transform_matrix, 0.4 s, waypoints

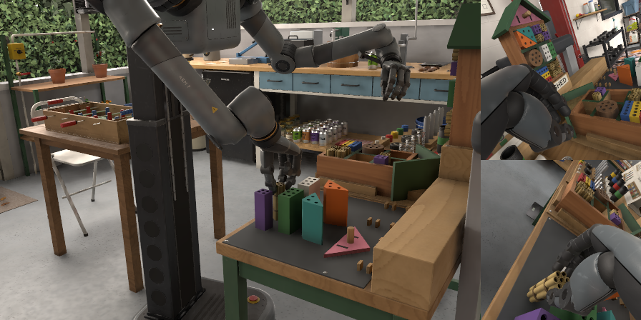R 394 -313 83, 0 1 -100, 33 94 1, 22, tips 16 27 124, 25 66 125, 6 66 125, -13 41 62. L 570 204 211, -7 -53 -85, -52 74 -42, 10, tips 17 -34 123, 25 -60 124, 6 -60 125, -14 -60 121. Base. Camera 702 -1224 441, -38 88 -29, 92 39 -3
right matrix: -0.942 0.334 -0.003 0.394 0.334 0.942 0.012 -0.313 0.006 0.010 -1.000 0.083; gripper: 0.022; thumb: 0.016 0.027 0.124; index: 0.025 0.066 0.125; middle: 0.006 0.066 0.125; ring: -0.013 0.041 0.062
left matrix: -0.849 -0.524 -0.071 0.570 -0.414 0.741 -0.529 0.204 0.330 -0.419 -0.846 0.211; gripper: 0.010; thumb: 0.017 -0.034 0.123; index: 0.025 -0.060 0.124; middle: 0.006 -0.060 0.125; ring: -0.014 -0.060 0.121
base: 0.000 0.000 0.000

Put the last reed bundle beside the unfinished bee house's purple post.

right matrix: -0.930 0.368 -0.009 0.396 0.368 0.930 0.013 -0.312 0.013 0.009 -1.000 0.143; gripper: 0.008; thumb: 0.017 0.033 0.122; index: 0.025 0.063 0.124; middle: 0.006 0.064 0.125
left matrix: -0.848 -0.524 -0.072 0.570 -0.414 0.741 -0.529 0.204 0.330 -0.419 -0.846 0.211; thumb: 0.016 -0.034 0.124; index: 0.024 -0.060 0.125
